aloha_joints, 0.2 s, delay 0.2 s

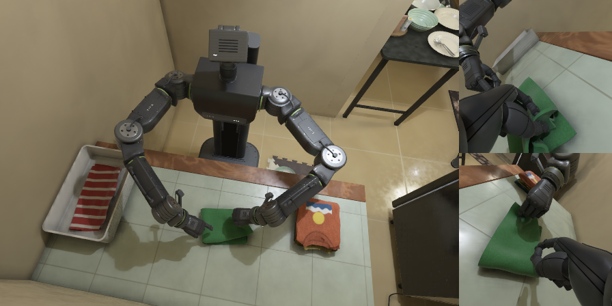R joints 99 21 -105 70 124 -55 -41, 588 -11 927, -1 -6 -100, 17 98 -6, 0, tips 28 66 79, 24 92 102, 4 34 54, -9 31 50, -19 31 46. L joints 86 50 -90 94 117 -59 -52, 515 139 898, 0 -5 -100, -5 100 -5, 0, tips 16 -28 106, 17 -40 99, 4 -34 53, -8 -32 49, -18 -31 46. Torso joints 645. Base. Camera 760 122 1909, -46 -7 -89, -18 98 2
[1.493, 0.868, -1.568, 1.638, 2.046, -1.036, -0.907, 0.00, 0.016, -0.028, 0.106, 0.017, -0.040, 0.099, 0.004, -0.034, 0.053, -0.008, -0.032, 0.049, -0.018, -0.031, 0.046, 1.728, 0.359, -1.828, 1.215, 2.159, -0.963, -0.724, 0.00, 0.028, 0.066, 0.079, 0.024, 0.092, 0.102, 0.004, 0.034, 0.054, -0.009, 0.031, 0.050, -0.019, 0.031, 0.046, 0.645, 0.000, 0.000, 0.000]

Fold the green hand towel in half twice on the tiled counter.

[1.492, 0.897, -1.569, 1.691, 2.034, -1.024, -0.882, 0.00, 0.018, -0.036, 0.103, 0.017, -0.032, 0.094, 0.004, -0.033, 0.054, -0.008, -0.032, 0.050, -0.018, -0.031, 0.046, 1.728, 0.359, -1.829, 1.215, 2.159, -0.963, -0.724, 0.00, 0.027, 0.066, 0.079, 0.024, 0.092, 0.102, 0.004, 0.034, 0.054, -0.009, 0.031, 0.050, -0.019, 0.031, 0.046, 0.645, 0.000, 0.000, 0.000]
